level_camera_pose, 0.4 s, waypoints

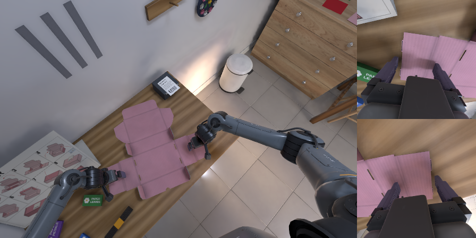R 107 906 202, -6 100 -2, 92 6 38, 94. L -325 907 27, 6 100 2, 93 -7 37, 94. Base. Camera 927, 0 93 36, 100 0 0
R527727300494600498592506538094 L419727257506600502593493537094 B500500500

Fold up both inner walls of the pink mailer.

R525729300494600498592506538094 L421729258505600502593494537094
